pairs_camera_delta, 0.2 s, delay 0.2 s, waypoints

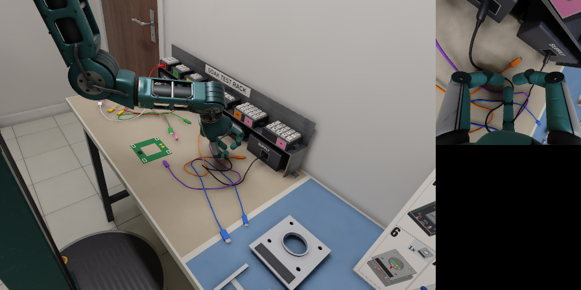R 35 19 842, 40 69 61, 57 33 -75, 17, tips 0 -17 136, 15 8 137, -15 8 136. Base. Camera 554, 9 -79 -60

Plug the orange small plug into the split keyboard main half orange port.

position x=-4 y=+3 z=+5 rotation rx=+0.1 ry=+0.1 rz=+0.3 thumb thumb_x=+0 thumb_y=+0 thumb_z=+0 index index_x=-1 index_y=+0 index_z=+0 middle middle_x=+1 middle_y=+0 middle_z=+0 | base forward=+0 left=+0 turn_left=+0.0
